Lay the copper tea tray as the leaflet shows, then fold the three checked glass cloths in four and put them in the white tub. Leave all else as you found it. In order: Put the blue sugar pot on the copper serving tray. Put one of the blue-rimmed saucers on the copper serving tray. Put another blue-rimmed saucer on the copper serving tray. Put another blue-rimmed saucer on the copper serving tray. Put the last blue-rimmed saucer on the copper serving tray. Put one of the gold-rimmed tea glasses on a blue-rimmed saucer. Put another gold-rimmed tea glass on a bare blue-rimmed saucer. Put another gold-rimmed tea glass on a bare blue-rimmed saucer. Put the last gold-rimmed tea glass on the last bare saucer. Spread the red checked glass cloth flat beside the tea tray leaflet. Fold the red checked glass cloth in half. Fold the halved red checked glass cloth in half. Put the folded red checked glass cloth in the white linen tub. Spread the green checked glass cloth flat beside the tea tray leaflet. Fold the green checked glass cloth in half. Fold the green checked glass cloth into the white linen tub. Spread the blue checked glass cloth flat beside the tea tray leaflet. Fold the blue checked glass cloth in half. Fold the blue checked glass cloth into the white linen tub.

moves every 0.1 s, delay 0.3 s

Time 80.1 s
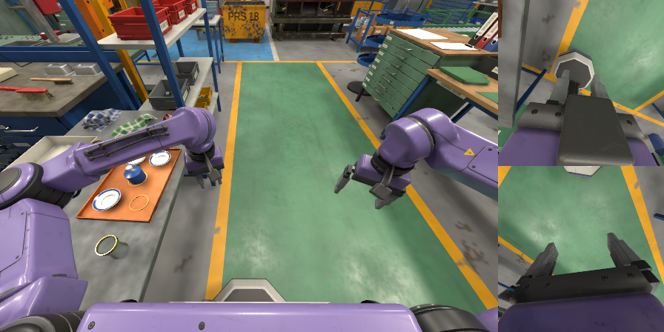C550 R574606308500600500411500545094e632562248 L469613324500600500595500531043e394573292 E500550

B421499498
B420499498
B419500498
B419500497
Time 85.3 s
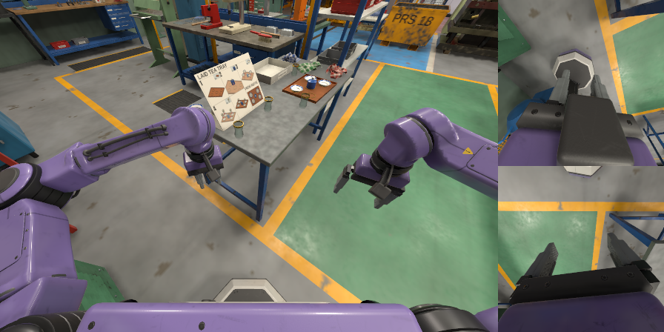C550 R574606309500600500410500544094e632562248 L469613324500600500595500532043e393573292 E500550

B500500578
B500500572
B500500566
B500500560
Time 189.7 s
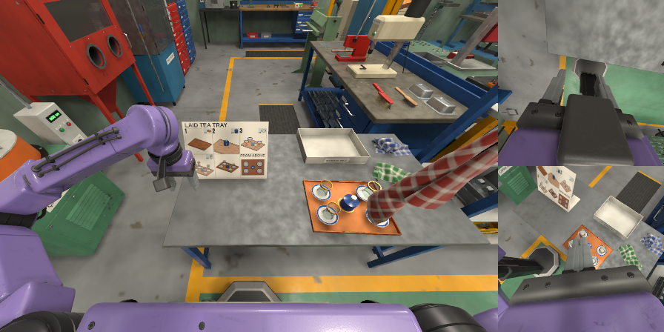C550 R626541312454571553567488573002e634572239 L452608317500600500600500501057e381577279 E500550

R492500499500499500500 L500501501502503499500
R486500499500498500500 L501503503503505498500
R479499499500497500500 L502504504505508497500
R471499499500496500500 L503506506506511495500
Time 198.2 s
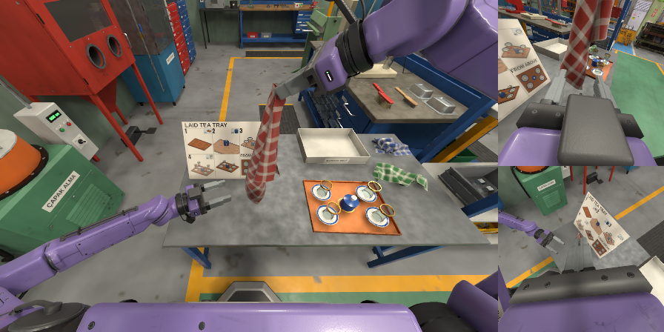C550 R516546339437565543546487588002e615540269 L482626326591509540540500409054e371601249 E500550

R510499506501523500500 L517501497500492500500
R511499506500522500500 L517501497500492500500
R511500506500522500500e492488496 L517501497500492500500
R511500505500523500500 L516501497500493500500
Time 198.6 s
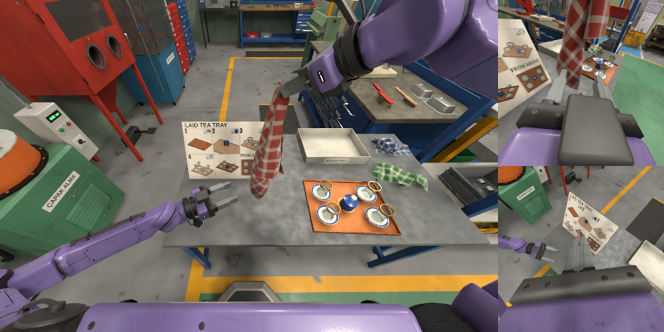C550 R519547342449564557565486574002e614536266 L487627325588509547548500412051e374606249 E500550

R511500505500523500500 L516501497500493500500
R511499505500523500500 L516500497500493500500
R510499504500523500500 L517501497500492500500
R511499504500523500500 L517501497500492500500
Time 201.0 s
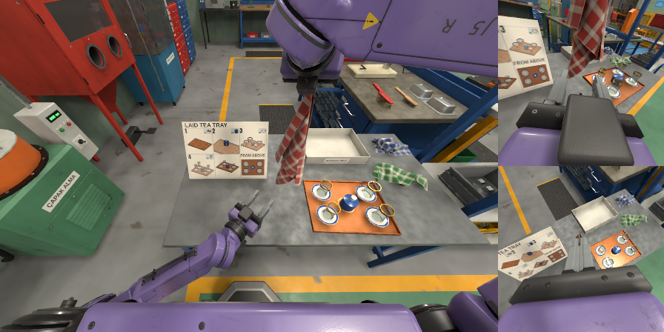C550 R536546348537564567592486463002e586515265 L513629321561508579579500439048e406642241 E500550

hold
hold
hold
hold
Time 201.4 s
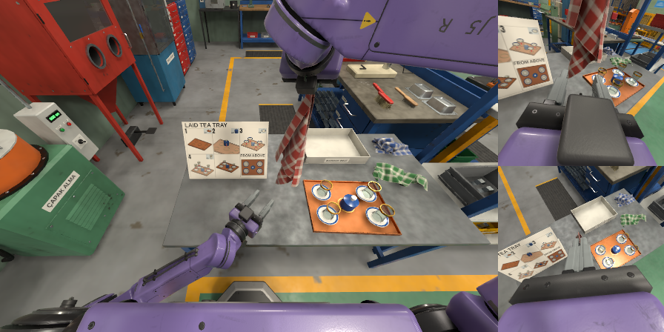C550 R536546348537564567591486462002e586515265 L513629321561508579579500439048e407642241 E500550

hold
hold
hold
hold
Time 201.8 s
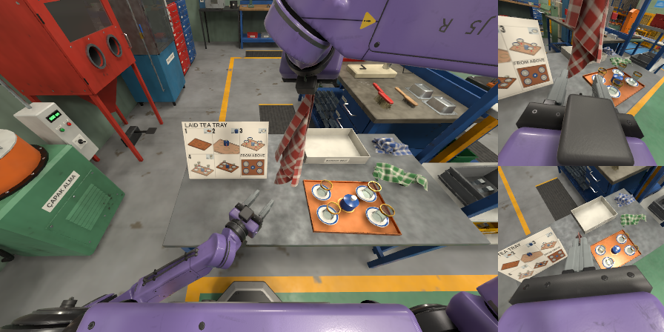C550 R536546348537564567591486462002e586515265 L513629321561508579579500439048e407642241 E500550

hold
hold
hold
hold
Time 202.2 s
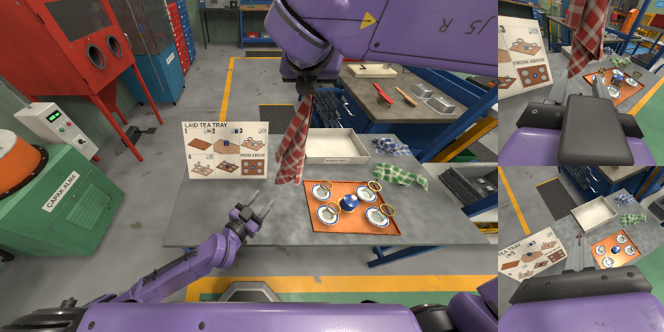C550 R536546348537564567591487462002e586515265 L513629321561508579579500439048e407642241 E500550

hold
hold
hold
hold
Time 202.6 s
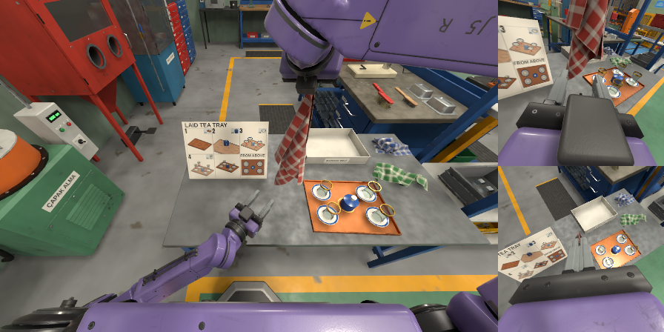C550 R536546348537564567591487462002e586515265 L513629321561508579579500439048e407642241 E500550

hold
hold
hold
hold
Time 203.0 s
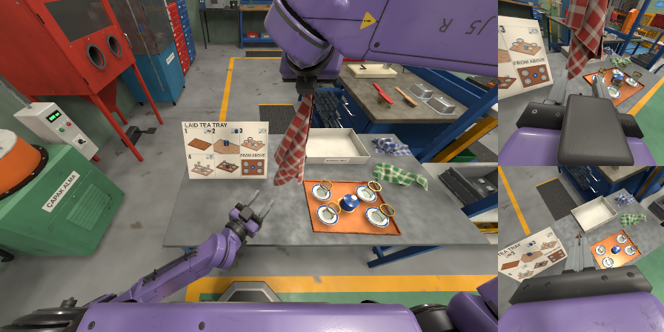C550 R536546348537564567591487462002e586515265 L513629321561508579579500439048e407642241 E500550

hold
hold
hold
hold
hold
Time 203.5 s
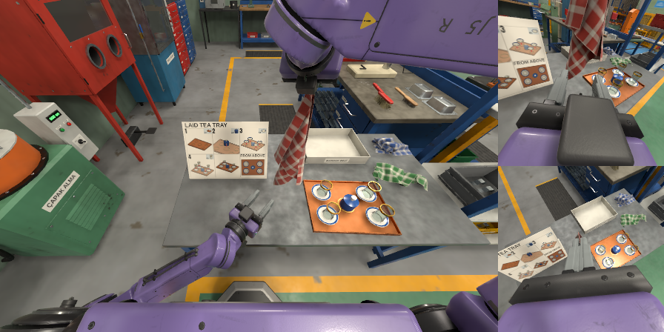C550 R536546348537564567591486462002e586515265 L513629321561508579579500439048e407642241 E500550

hold
hold
hold
hold
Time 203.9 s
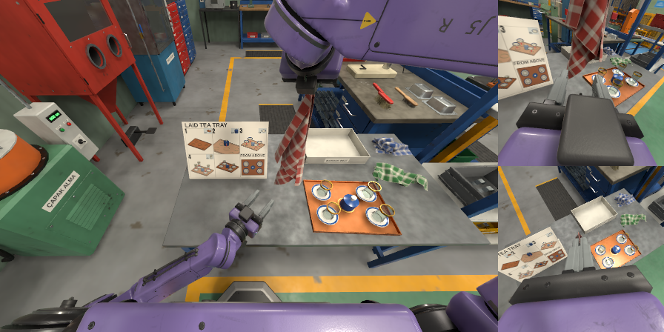C550 R536546348537564567591486462002e586515265 L513629321561508579579500439048e407642241 E500550

hold
hold
hold
hold
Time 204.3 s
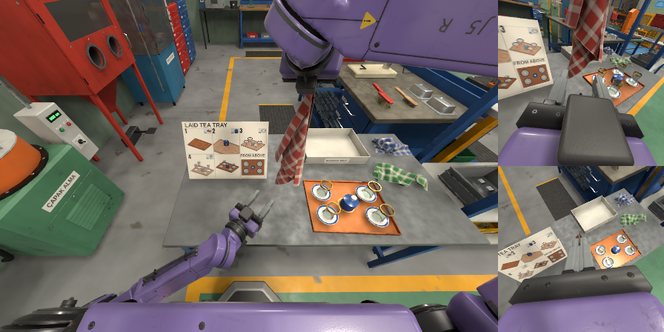C550 R536546348537564567591487462002e586515265 L513629321561508579579500439048e407642241 E500550

L502500501499502500497
L504499502498504499500
L509498504496509498497
L513497506494513497500
L517496508492518496497
L518496508490520496500
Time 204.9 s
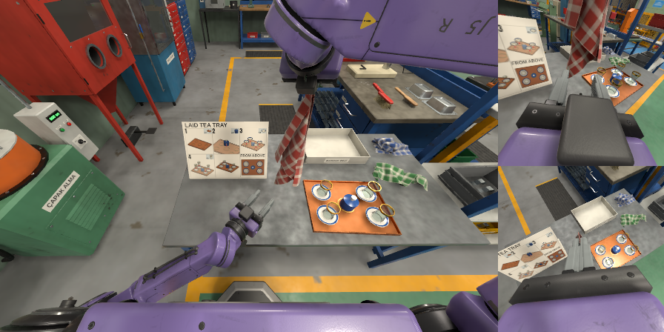C550 R536546348537564567591487462002e586515266 L514628321562509578578499438042e406641242 E500550

L519495509490521496497
L519495508490522496500
L519495508490522496497e489461553
L519495509490521496500e492458552
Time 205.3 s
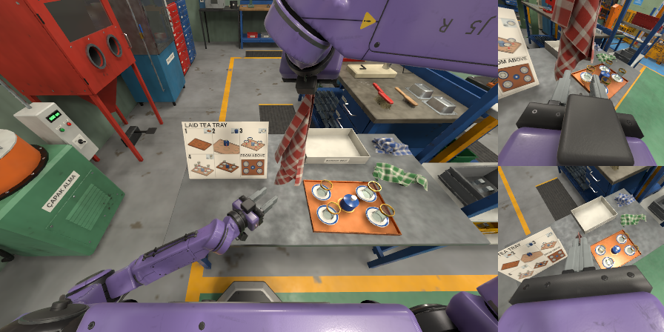C550 R536546348537564567591486462002e586515265 L519627323575512565566491426036e402637254 E500550

L519495509491518496500
L520496510493515497500
L521498510495510498500
L522500509
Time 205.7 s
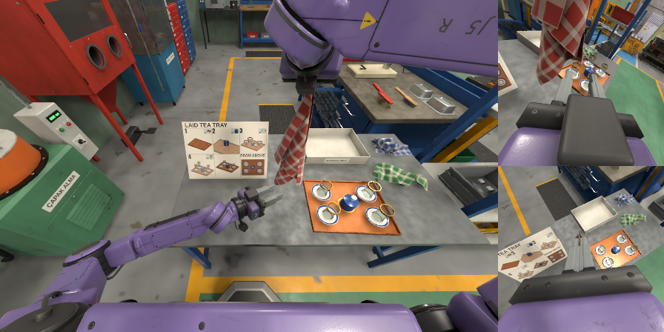C550 R536546348537564567591486462002e586515265 L525626326588514546548480415033e398626270 E500550

L519502507498503500497
L515502505499501500497
hold
R500500500
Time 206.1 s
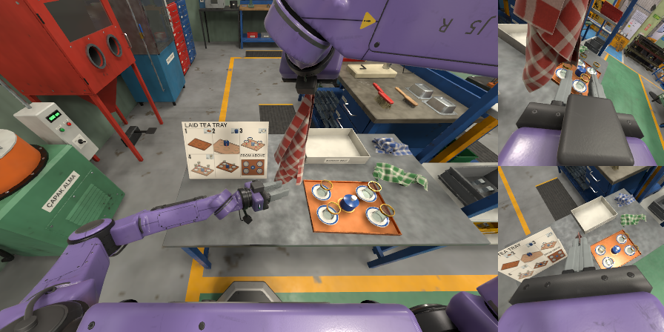C550 R536546348537564567591486462002e586515265 L531626329592514536538475411032e400617281 E500550

hold
hold
hold
hold
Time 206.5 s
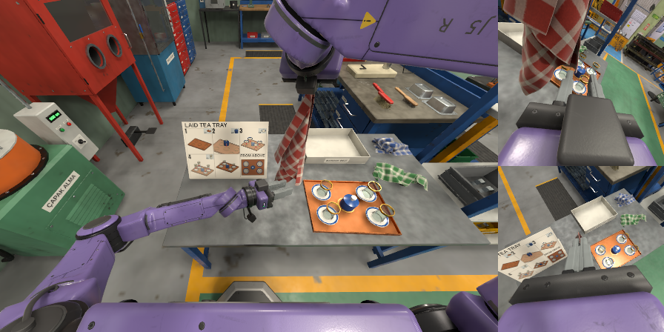C550 R536546348537564567591487462002e586515265 L534626330593514535538474411030e403617284 E500550

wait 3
L503500501
L506501502
L511501504
L514502505
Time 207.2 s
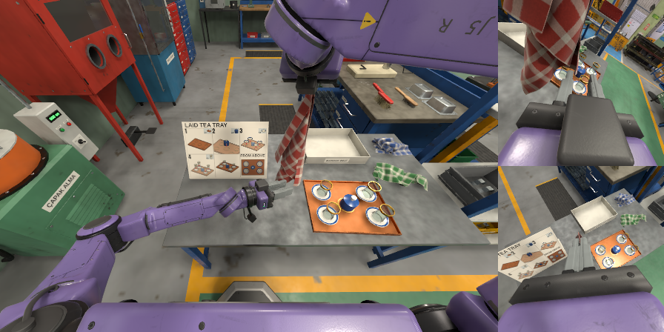C550 R536546348537564567591486462002e586515266 L534626330593514535538474411030e404617284 E500550

L516502506
L517502506
L517502506
L517502506
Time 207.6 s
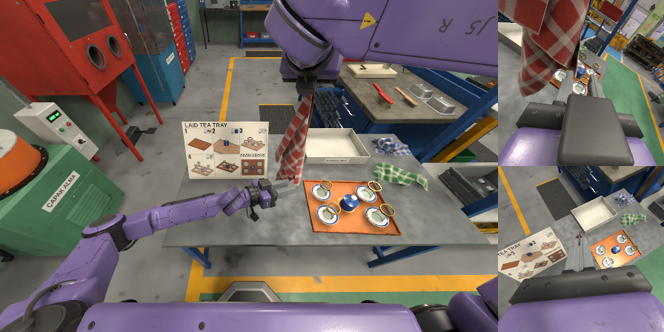C550 R536546348537564567591486462002e586515266 L537626331593514535538474411030e406618285 E500550

L515502505
L512502505
L508501503
hold
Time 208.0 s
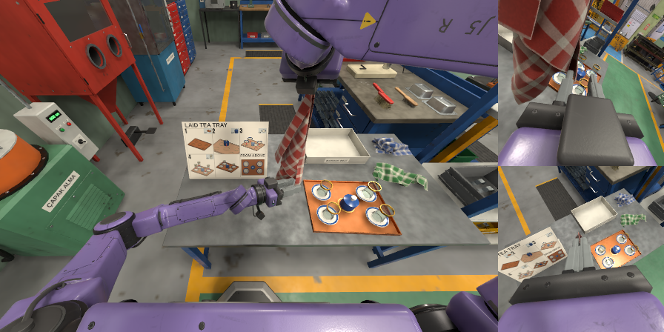C550 R536546348537564567591486462002e586515266 L542627333593514535538474411030e411619287 E500550

L502500500
hold
hold
L500500500500500500491
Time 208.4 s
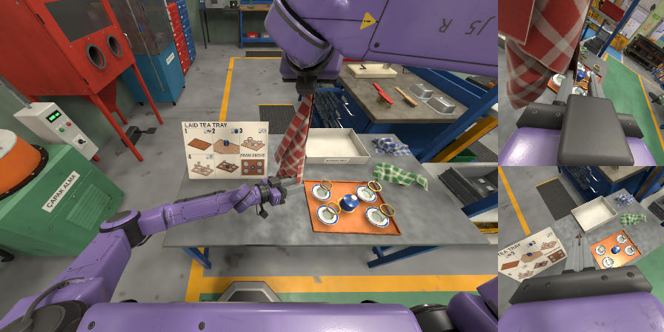C550 R536546348537564567591486462002e586515265 L545628334593514535538474411030e414619289 E500550

hold
hold
hold
L500500500500500500489
hold
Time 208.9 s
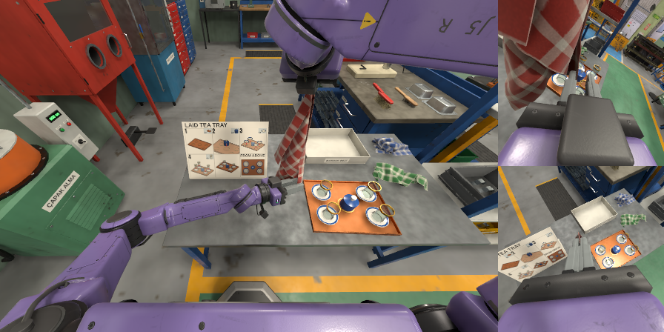C550 R536546348537564567591487462002e586515266 L545628334593514535538474411021e414619289 E500550

L500500500500500500490
hold
hold
hold
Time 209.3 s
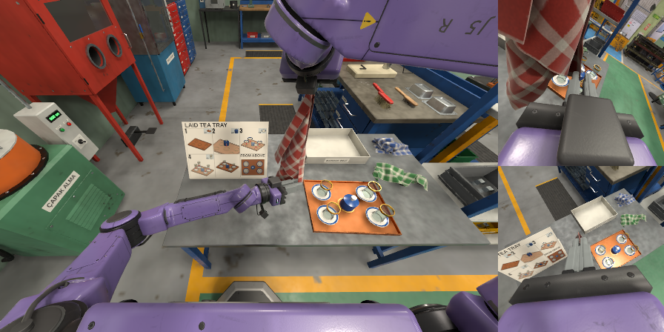C550 R536546348537564567591487462002e586515266 L545628334593514535538474411002e414619289 E500550

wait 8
R500499499500499500500 L497499499501501501500
R500499498500497500500 L493497499501501502500
R500499496499494501500 L486494498502503504500
R500499495499491501500 L480492498502504506500
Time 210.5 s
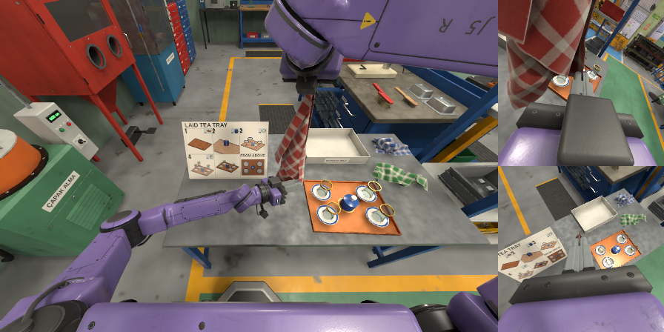C550 R536546348537564567591486462002e586515266 L545628334593514535538474411002e414619289 E500550

R500499493498487502500e525512498 L472488497503506509500e471451514
R500499491498483502500e532517501 L466487496504507512500
R500498489497480503500e537521500 L458484495504508514500
R500498488497478503500 L453482495505509516500
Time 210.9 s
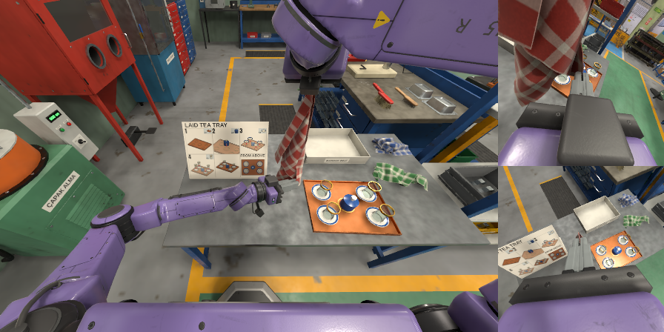C550 R536546347533565569594487468002e589516265 L541626333593517533536477410002e411615290 E500550

R500498487497477503500 L451481495505510516500
R500498486498477503500 L450481496505510516500
R500499486498477503500 L450481497504509516500
R500501486497476503500 L448481498504508517500e512375473
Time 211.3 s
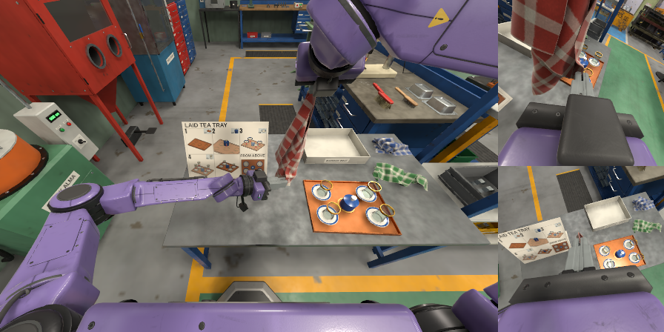C550 R536546344517568572599489487002e598521265 L529622331592529526531486406002e400594294 E500550

R500504486497475503500 L448482497503508517500e519386464
R500508485496475502500 L448483497503508518500
R500511485496475502500 L451485495502508518500
R500515485496475501500 L453487494501507518500
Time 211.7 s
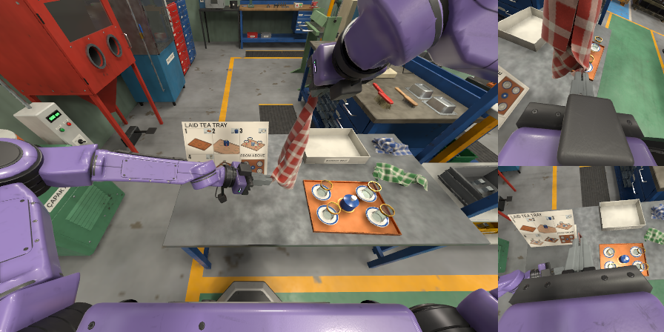C550 R536546340498570572599491511002e608528263 L515616330589542519523495403002e398558292 E500550

R499519485496474501500 L455489493500507517500
R499522485496474501500 L457490491499507517500
R500523485496474501500 L458490491499507516500
R500523485497474500500 L459491491498506516500e526466466
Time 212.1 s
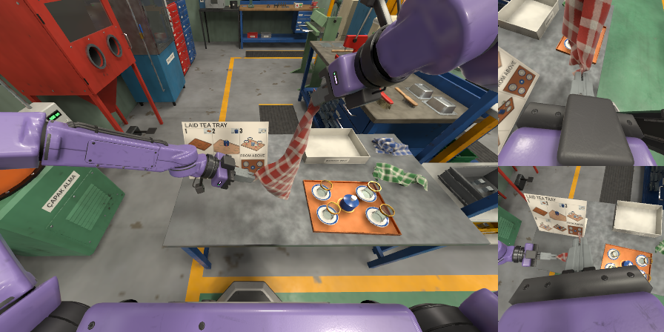C550 R536549335479572566593494537002e616536261 L501612328582556513516500401002e404531280 E500550

R501524485497475500500 L459491491498506516500
R500526484496475500500 L460491490498506517500
R501529483496475500500 L461492489499506517500
R501533481496474499500 L463493488499505517500
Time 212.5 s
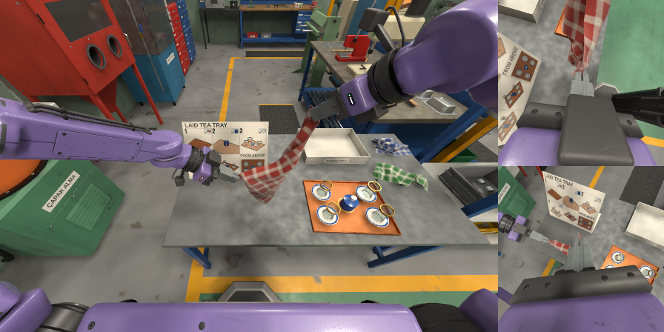C550 R536556331462574555580496560002e623545260 L488609326573568508510501400002e411519269 E500550

R501538480497474499500 L466495486499504517500
R501542479497474498500 L469497483498504517500e496494478
R501548478498475498500 L472499481498503517500e465508484
R501552477498475497500 L475501480499502517500e441521489
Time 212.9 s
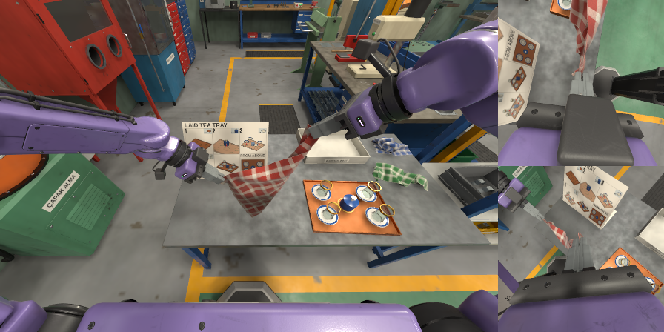C550 R536565326450576541562498579002e627552258 L477606322561579503504501400002e417512260 E500550

R500555476499475497500 L475501481500501517500e437528492
R500557475498474496500 L476501481501500517500e444529493
R502556475499475496500 L478501482501500517500e456526494
R503553477499477497500 L481501483501500516500e467522496
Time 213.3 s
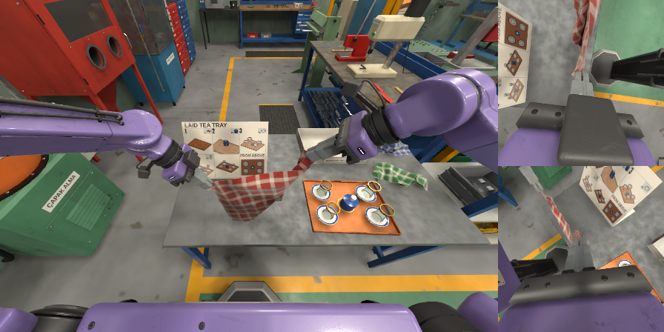C550 R537579320443578525539499592002e629560255 L469606316547588499501499400002e411512254 E500550

R503547479499480497500 L484501485501500514500e476517497
R502539483499483498500 L486501487501500512500e482513498
R501530487499487498500 L488500490500500509500e488509498
R501522490499490498500 L490500492500500507500e492506499
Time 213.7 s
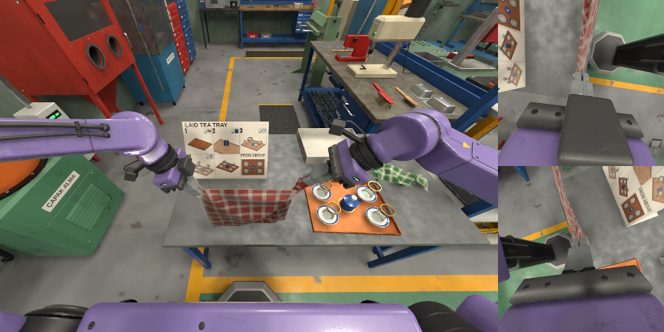C550 R537595313441580510515499599002e632566253 L463606311531595500501500400002e397520252 E500550

R501514494
R501508496500496499500 L497500497
hold
hold
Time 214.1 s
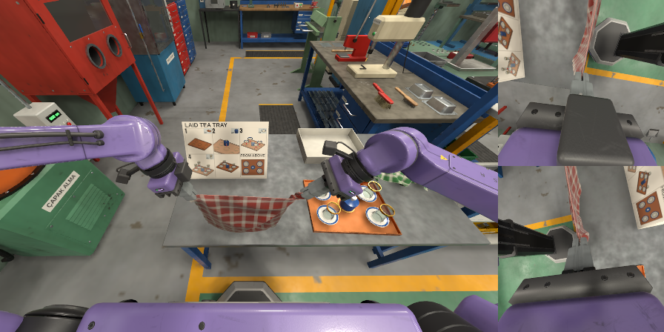C550 R538605308442582501501500600002e632568252 L459606307522598500501500400002e392523251 E500550

R500500500
hold
hold
hold
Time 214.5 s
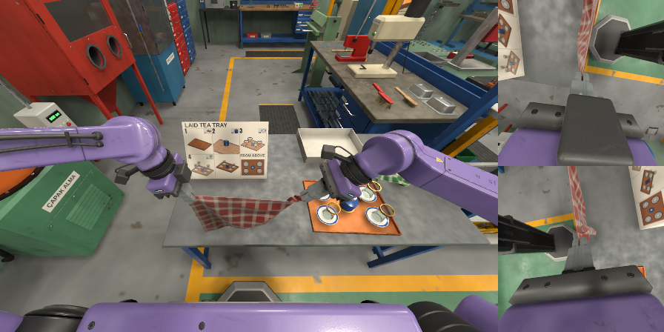C550 R538606308443582499499500600002e632569253 L459606307521598500501500400002e391524251 E500550

hold
hold
hold
hold
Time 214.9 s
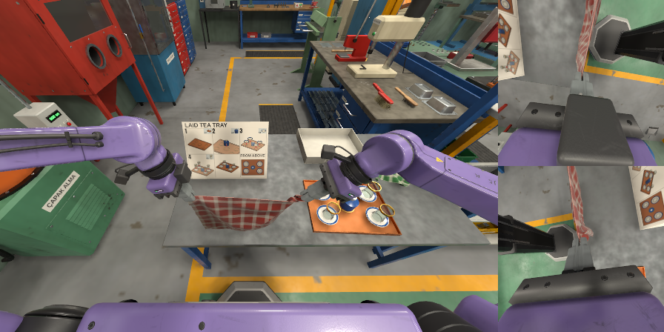C550 R538606308443582499499500600002e632569253 L459606307521598500501500400002e391524251 E500550

hold
hold
hold
hold
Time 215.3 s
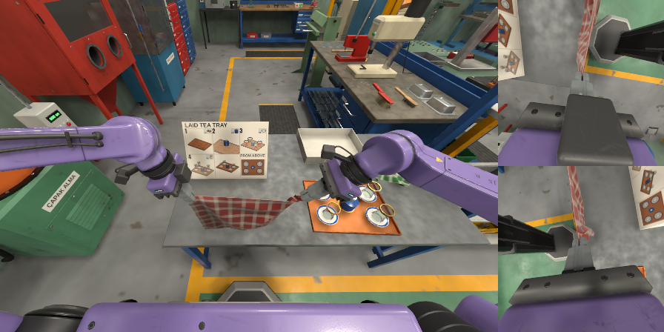C550 R538606308443582500499500600002e632569253 L459606307521598500501500400002e391524251 E500550

hold
hold
hold
hold
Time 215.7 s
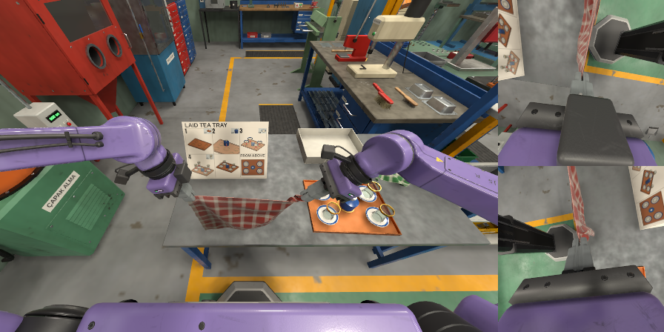C550 R538606308443582500499500600002e632569253 L459606307521598500501500400002e391524251 E500550

hold
hold
hold
hold
hold
